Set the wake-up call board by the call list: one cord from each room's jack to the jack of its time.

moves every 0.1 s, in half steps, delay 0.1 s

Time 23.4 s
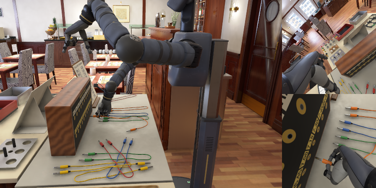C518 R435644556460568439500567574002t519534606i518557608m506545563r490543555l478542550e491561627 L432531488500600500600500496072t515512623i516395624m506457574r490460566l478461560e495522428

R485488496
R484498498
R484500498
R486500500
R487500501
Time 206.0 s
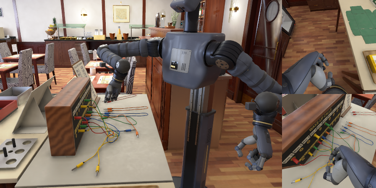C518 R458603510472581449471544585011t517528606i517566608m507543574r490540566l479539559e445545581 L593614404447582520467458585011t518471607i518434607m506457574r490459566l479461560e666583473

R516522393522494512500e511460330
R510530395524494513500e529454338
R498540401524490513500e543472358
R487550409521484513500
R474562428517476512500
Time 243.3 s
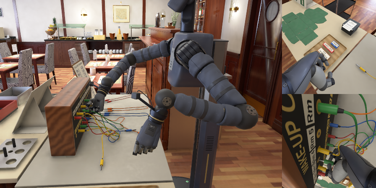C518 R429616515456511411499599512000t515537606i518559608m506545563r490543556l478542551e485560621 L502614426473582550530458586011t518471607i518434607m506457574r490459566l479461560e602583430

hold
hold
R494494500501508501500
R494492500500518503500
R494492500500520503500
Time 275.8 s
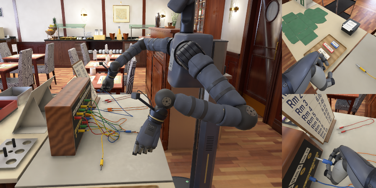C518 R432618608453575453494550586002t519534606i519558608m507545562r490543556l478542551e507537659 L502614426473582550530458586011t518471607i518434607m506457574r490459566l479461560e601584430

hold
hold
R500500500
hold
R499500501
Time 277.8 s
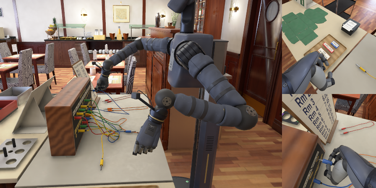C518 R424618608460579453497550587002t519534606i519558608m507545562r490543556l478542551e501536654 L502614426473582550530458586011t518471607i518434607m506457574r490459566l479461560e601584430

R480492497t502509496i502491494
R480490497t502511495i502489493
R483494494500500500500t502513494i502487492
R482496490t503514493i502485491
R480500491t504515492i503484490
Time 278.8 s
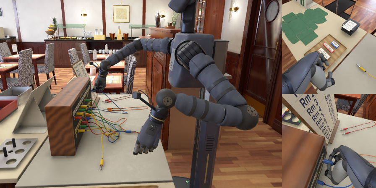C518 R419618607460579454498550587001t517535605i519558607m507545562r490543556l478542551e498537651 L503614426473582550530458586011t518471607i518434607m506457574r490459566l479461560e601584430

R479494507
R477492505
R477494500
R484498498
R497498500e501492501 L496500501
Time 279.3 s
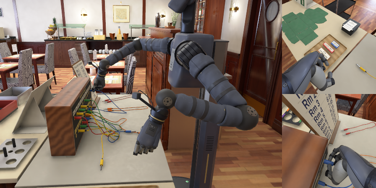C518 R418618607460579454498550587001t515535605i519558607m507545562r490543556l478542551e498537650 L503614426473582550530458586011t518471607i518434607m506457574r490459566l479461560e602584430

R508498500
R508498500
hold
hold
Rt502512493i501487492
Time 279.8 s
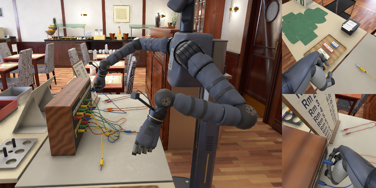C518 R418618607460579453497550587001t517535605i520558608m507545562r490543556l478542551e498536651 L502614426473582550530458586011t518471607i518434607m506457574r490459566l479461560e601583430

Rt500504498i500495498
Rt499499500i499500500
Rt499498500i498502499
Rt499497500i499503499
R503500500t500496500i500504499 L501500499
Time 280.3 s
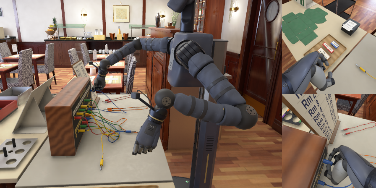C518 R419617607460579453497550587004t517534606i520560609m507545562r490543556l478542551e498536651 L502614426473582550530458586011t518471607i518434607m506457574r490459566l479461560e601583430

Rt500494501i499506499m500499505r500498504l500498504
Rt500497500i498504500m500499506l500499503
Rm500500506r500498507l501498506
Rm500500506l501500503
Rm500500505r500500504l500500503
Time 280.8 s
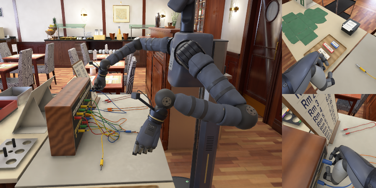C518 R419617607460579453497550587012t517528606i518566607m507544568r490541560l478540555e498536651 L502614426473582550530458586011t518471607i518434607m506457574r490459566l479461560e601583430

Rm500499504r500500502l500500502
R503498500r500500502
R514488506m500500501r500500502
R528476515l500500501
R544466519503500500500
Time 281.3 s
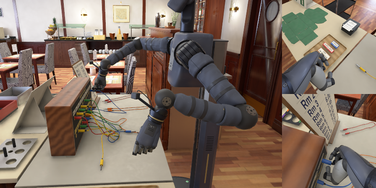C518 R420616608460579453497550587011t517528606i518566608m507543573r490540565l478540558e500536652 L502614426473582550530458586011t518471607i518434607m506457574r490459566l479461560e601583430

R558460522506500500500
R570480526511498503500l501499501
R577508528518496504500
R569544525525494506500m500500501
R558574525527492507500e507522504
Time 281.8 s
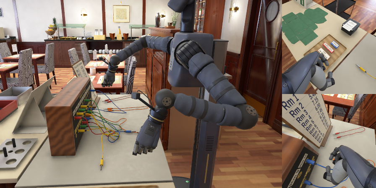C518 R437611615459582460495542591011t517528606i518566608m507544574r490541566l479539560e511533662 L502614426473582550530458586011t518471607i518434607m506457574r490459566l479461560e601583430

R551586523527492507500
R552586522528494509500
R552584522528494509500
R548582520527492510500
R531578515523494509500e476546476
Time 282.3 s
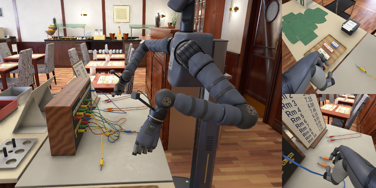C518 R452633622454587480486515598011t517528606i518566608m507544575r490541566l479539560e511542661 L502614426473582550530458586011t518471607i518434607m506457574r490459566l479461560e602583430

R513570507515496507500e471544467
R500556503510498504500e472534469 L500500500
R497540500507498502500e472518471
R497518500e482506481
R499504501
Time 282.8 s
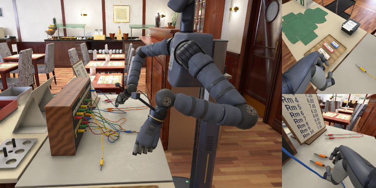C518 R456650625450586490482501598011t517528606i518566608m507544575r490541566l479539560e504553653 L502614426473582550530458586011t518471607i518434607m506457574r490459566l479461560e602583430

hold
hold
R487504496
R475508494
R468512492500502500500
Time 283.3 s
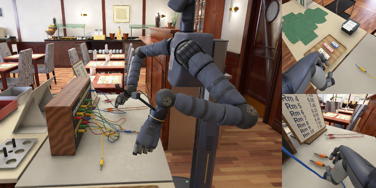C518 R454652624450586490481500598011t517528606i518566608m507544575r490541566l479539560e503553652 L502614426473582550530458586011t518471607i518434607m506457574r490459566l479461560e602583430

R468514492
R475518494
R483522497
R492524500
R499524501 L500500500
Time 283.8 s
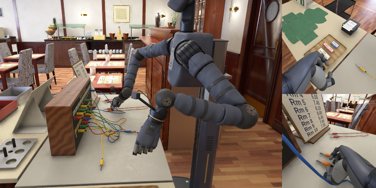C518 R447656623450586491482500598011t517528606i518566608m507544575r490541566l479539560e499556647 L502614426473582550530458586011t518471607i518434607m506457574r490459566l479461560e602583430

R500520500501500501500
R501518499
R500514500
R500510500
R500506500
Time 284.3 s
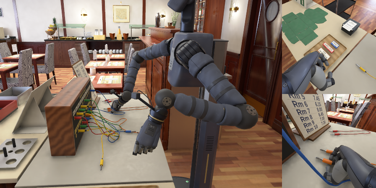C518 R447662623449586491482500598011t517528606i518566608m507544574r490541566l479539560e499560645 L502614426473582550530458586011t518471607i518434607m506457574r490459566l479461560e602583430

Rt500500501m499500500
hold
hold
Rt500499501
Rt500504500i500495500
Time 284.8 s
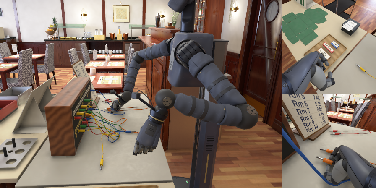C518 R447662623449586491482500598011t517529606i518566608m506543574r490541566l479539560e499560644 L502614426473582550530458586011t518471607i518434607m506457574r490459566l479461560e602583430

hold
hold
Rt500503500i501495500
hold
Ri501495500
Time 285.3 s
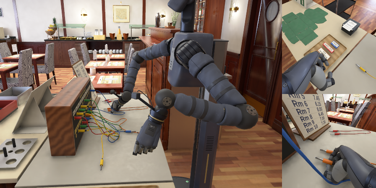C518 R447662623449586491482500598005t518533606i518561608m506543574r490541566l479539560e499561644 L502614426473582550530458586011t518471607i518434607m506457574r490459566l479461560e602583430

Rt500500499i500497498
Rt500508496i501490495m501500498r500500498l500500498
Rt502515492i503485491m501500497r500500497
Rt502517491i504483490m500500497l501500497
Rt502517491m500500497r500500497l501501497
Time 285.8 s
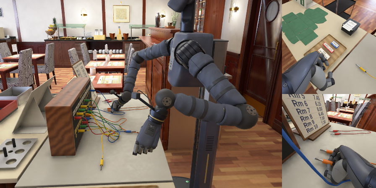C518 R446662623449586491482500598001t518534605i519557607m507543572r490541564l479539558e498561644 L502614426473582550530458586011t518471607i518434607m506457574r490459566l479461560e602583430

Rm500500497r500500497
Rm500500497l500500498
Rm500500497r500500497l500500498
hold
R500492500t502517491m500500497r500501497l500501498
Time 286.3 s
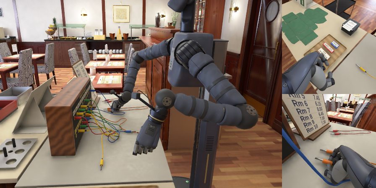C518 R447662623449586491482500598000t518535605i519557607m506543567r490540560l479539555e498561644 L502614426473582550530458586011t518471607i518434607m506457574r490459566l479461560e602583430

R500474500
R500452500t501513493i503487493m500501497r499501498l500501498
R500434500497502500500t501509496i502490496r499501498l500501498
R503420500496502499500t500507497i501492497e512444533
R506408500496500499500t500509496i502490495m500501499r500501499l500501499e518438536
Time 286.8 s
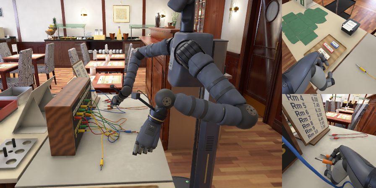C518 R447650623449586490483501599001t518535606i518558608m506544563r490542557l478541551e500554649 L502614426473582550530458586011t518471607i518434607m506457574r490459566l479461560e602583430

R521414493493500498500t501511494i503488493r500502499e529444541
R550432485487502498500t501513493i503486492e540464542
R574462476483504497500t501515492i501485490r500501500e553496543
R587492471480504497500t502516491i498484490
R588512464476504495500t503518490i502482489
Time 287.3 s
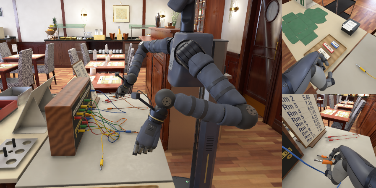C518 R459633618451585482485512598001t516535606i520557608m506545562r490543556l478542551e510543660 L502614426473582550530458586011t518471607i518434607m506457574r490459566l479461560e602583430

R580518453473506495500
R562522443469506494500t503516491i502484490
R535524438466506494500t503512494i502488493r500500499
R495522443470506495500
R450518454475504497500t502510495i502489494
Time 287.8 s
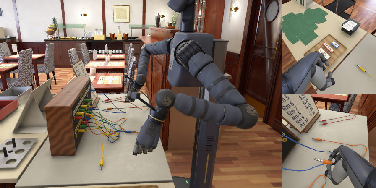C518 R476637605453580463491537593001t516535606i519557608m506545562r490543556l478542551e515549663 L502614426473582550530458586011t518471607i518434607m506457574r490459566l479461560e602583430

R418514468483502497500t501512494i502488493e461496474
R404508482490500498500t502514493i503486492e457490470
R400506489t502516491i503485490
R401506493t502517490i503483489
R411506495500500500500t502518490i504482488
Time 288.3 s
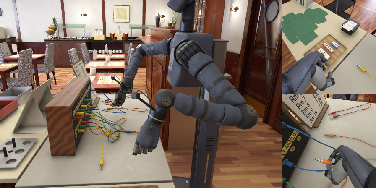C518 R452641596454575453494550586001t517535606i518557608m506545562r490543555l478542551e505549655 L502614426473582550530458586011t518471607i518434607m506457574r490459566l479461560e602583430

R424508496t503519490
R439508498
R453506498e479502476
R470504498t503517491i503484490e486496486
Rt503512494i503488493
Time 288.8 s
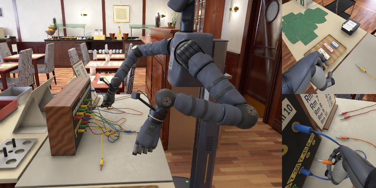C518 R434643595454575453494550586001t516535606i519557608m506545562r490543555l478542551e497550647 L502614426473582550530458586011t518471607i518434607m506457574r490459566l479461560e602583430

Rt502509496i501491495
hold
R500500500i502491495
hold
R496502501500502494500
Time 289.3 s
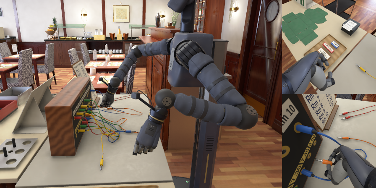C518 R433643595453575453494550586002t517534606i518557608m506545562r490543555l478542551e496550646 L502614426473582550530458586011t518471607i518434607m506457574r490459566l479461560e602583430

R490504504500506483500
R490502504500506483500
Rt502510495i502490494
Rt502509496i502491495
hold
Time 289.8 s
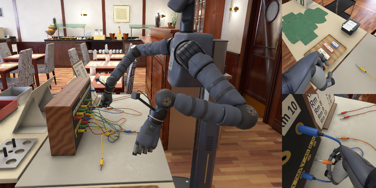C518 R432644596459579455501550586002t517534606i519557608m506545562r490543555l478542551e494549644 L502614426473582550530458586011t518471607i518434607m506457574r490459566l479461560e602583430

hold
hold
R493502501
R487502501
R484500501
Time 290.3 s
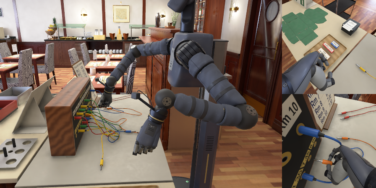C518 R431644596459579455501550587002t517534606i520557608m506545562r490543555l478542551e494549644 L502614426473582550530458586011t518471607i518434607m506457574r490459566l479461560e602583430

R483498500
R484498498
R486498497
R489496497
R490494496
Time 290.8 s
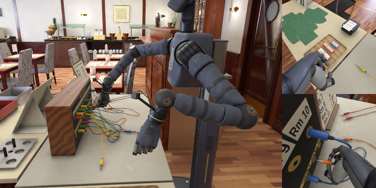C518 R427644595459579455501550587002t517534606i520557608m506545562r490543555l478542551e493550642 L502614426473582550530458586011t518471607i518434607m506457574r490459566l479461560e602583430

R489492497
R492492497
hold
R497498497t501511495i501489494
Rt501513493i501487492
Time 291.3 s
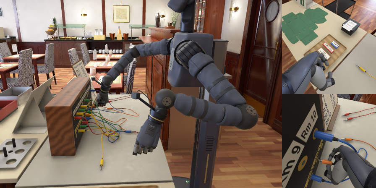C518 R425643595459579455502550587002t518534606i520557608m506545562r490543555l478542551e492549641 L502614426473582550530458586011t518471607i518434607m506457574r490459566l479461560e602583430

Rt501515492i501485491
Rt502516491i501484490
Rt502519489i502482488
R499498499500504508500t503517491i503483490
R496498499498508516500t502512494i503487493
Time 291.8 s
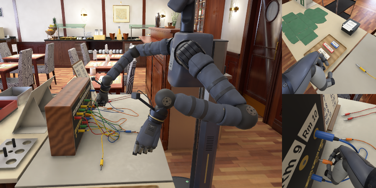C518 R425643595459579455502550587001t517535606i518557608m506545562r490543555l478542551e492549640 L502614426473582550530458586011t518471607i518434607m506457574r490459566l479461560e602583430

R490498498500508511500t502509496i502490495
R484498498
R482494498t502512494i503488493
R482492498t502514493i503486492
R483494494t502515492i501485491
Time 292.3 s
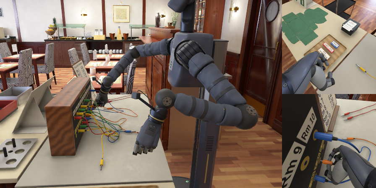C518 R422642595451576457502550586002t517535606i520557609m506545562r490543555l478542551e492550640 L502614426473582550530458586011t518471607i518434607m506457574r490459566l479461560e602583430

R482496490t504517491i499483488
R483502491t505518490i503481487
R482506493
R480508497
R479506501t506517491
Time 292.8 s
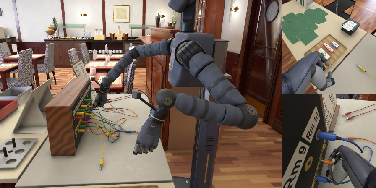C518 R421643594451576457503550586000t514536605i518558608m506545562r490543555l478542551e491551638 L503614426473582550530458586011t518471607i518434607m506457574r490459566l479461560e602583430

R477504505
R476500507
R473496507
R470492504
R472494500e492492489
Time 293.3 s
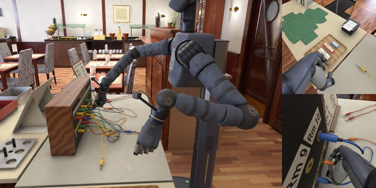C518 R420643595451576457502550586000t512536604i519557607m506545562r490543555l478542551e491551638 L503614426473582550530458586011t518471607i518434607m506457574r490459566l479461560e602583430

R479500495e492494489
R497500497500498500500e499498499
R511498500e506498509 L497500500
R511500500e503496506
hold
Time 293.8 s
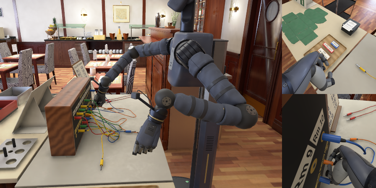C518 R419642594451576457502550586001t514535605i518557608m506545562r490543555l478542551e490550638 L502614426473582550530458586011t518471607i518434607m506457574r490459566l479461560e602583430

hold
hold
hold
Rt502510496i502490495
Rt500501500i500499500
Rt500498500i500501500 L503500500
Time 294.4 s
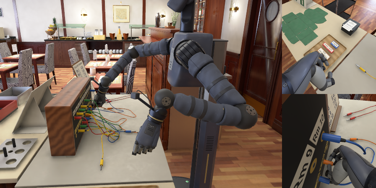C518 R419642594451576457501550586001t515535606i518557608m506545562r490543555l478542551e490550638 L502614426473582550530458586011t518471607i518434607m506457574r490459566l479461560e601583430

Rt500497500i500502499
R504500499t500496500i500503499 L503500500
Rt500494500i499507499m500499503r500499502l500499501
R500500500t501496500i499507499m500499506r500498506l501497503
Rt502499500i499504500r500499504l501498505
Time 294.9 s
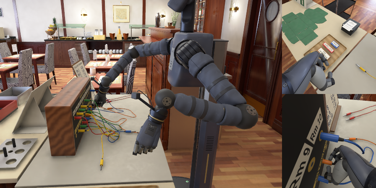C518 R420642594451576457502550586009t515530606i518562608m506545563r490543556l478542551e490550638 L502614426473582550530458586011t518471607i518434607m506457574r490459566l479461560e602583430

Rm500500506r500497504
Ri500499500m500500506r500499505l500500502
Rt501500500m500500505l500500503
Rm500500503
R507494504m500500502r500500502l500500503
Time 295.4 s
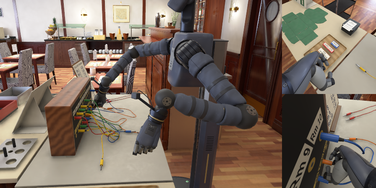C518 R420642594451576457502550586011t517529606i517566608m506544572r490540564l478539556e490550638 L502614426473582550530458586011t518471607i518434607m506457574r490459566l479461560e602583430

R520484509
R537470512
R554456512503500500500
R566444514506500500500
R572436517511498500500
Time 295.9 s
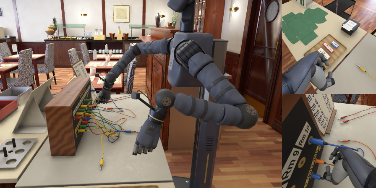C518 R429634597451576458502549587011t518528606i517566608m506544574r490540566l478539559e494546645 L502614426473582550530458586011t518471607i518434607m506457574r490459566l479461560e602583430

R573436532517498500500
R569442553521498502500
R553462563521496502500e543470542
R532490558517498500500
R519508551514498500500
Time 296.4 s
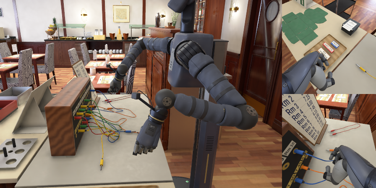C518 R446621608451581469499535594011t518528606i517566608m506544574r490540566l478539559e506536658 L502614426473582550530458586011t518471607i518434607m506457574r490459566l479461560e602584430

R515514550516498502500
R519528557518498502500
R523548567521498502500
R522568565523498503500e514540506
R518582553523498503500
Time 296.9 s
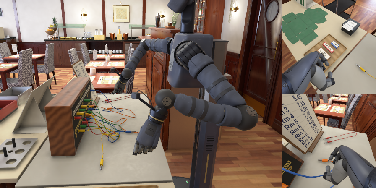C518 R451627624450585482497519598011t518528606i517566608m506544574r490540566l478539559e512539662 L502614426473582550530458586011t518471607i518434607m506457574r490459566l479461560e601584430

R511582537521498502500
R504574524516498502500
R500558514511498503500
R497544508508498500500
R497528503506500500500
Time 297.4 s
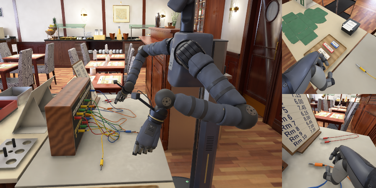C518 R453649635449586495494502600011t518528606i517566608m506544574r490540566l478539559e509551658 L502614426473582550530458586011t518471607i518434607m506457574r490459566l479461560e602583430

R499512501
R500502500
hold
hold
R486502500
R473506501
